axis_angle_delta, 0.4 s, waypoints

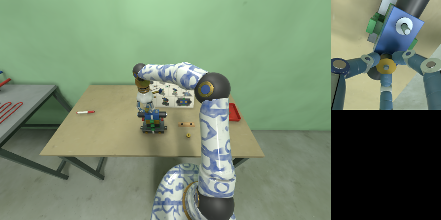R 499 263 201, 0 1 -100, -99 11 0, 22, tips 0 -18 146, 17 9 146, -17 10 147. Base. Head 0 48. Camera 19 151 732, 67 0 -74, 0 -100 0

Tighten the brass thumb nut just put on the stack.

position: 0.0 0.1 0.1; rotation: 0.00 0.01 -1.00 50.8; gripper: 0.7; thumb: 0.0 1.4 -0.7; index: -1.9 -0.9 -1.0; middle: 2.0 -1.3 -1.2
base: 0.0 0.0 0.0
